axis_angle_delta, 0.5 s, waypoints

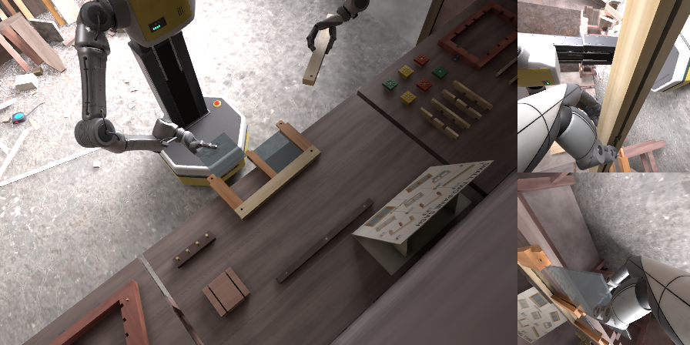R 502 -127 11, 75 60 26, 31 3 -95, 0, tips 17 41 134, 25 58 136, 6 56 135, -11 52 131. L 498 461 151, 41 -65 -64, 84 54 0, 41, tips 14 -22 134, 25 -79 135, 7 -79 135, -11 -73 131. Base. Camera 1326 -423 1388, -40 23 -89, 63 77 -8

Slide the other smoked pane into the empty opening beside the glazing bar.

right position: 9.4 0.2 0.1; rotation: 0.11 -0.99 0.08 0.3; thumb: -0.6 1.7 -0.7; index: -0.2 -1.2 -0.5; middle: 0.0 -0.2 -0.1; ring: 0.0 -0.1 0.0
left position: 0.0 0.0 0.1; rotation: 0.99 -0.16 -0.04 0.2; gripper: 2.6; thumb: 0.8 -3.4 -1.0; index: -0.2 2.1 -0.6; middle: 0.0 1.2 -0.3; ring: 0.0 0.0 0.0
base: 0.0 0.0 0.0
